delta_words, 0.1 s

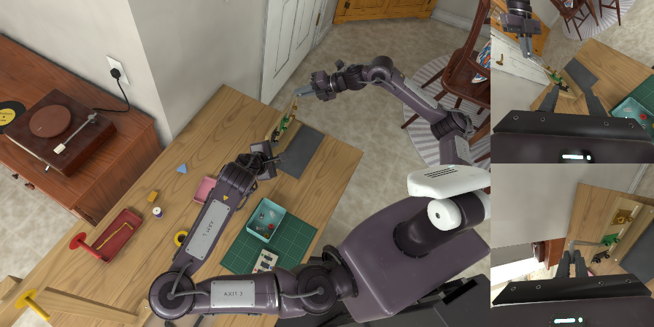R 208 881 798, -77 60 21, 61 79 -2, 9. L 111 868 529, 49 63 60, 23 57 -79, 50. Base. Camera 1932, 1 87 49, 100 -1 0

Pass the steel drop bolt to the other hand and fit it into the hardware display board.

R down 1 tipaway 0 close 9 L right 0 B500500500
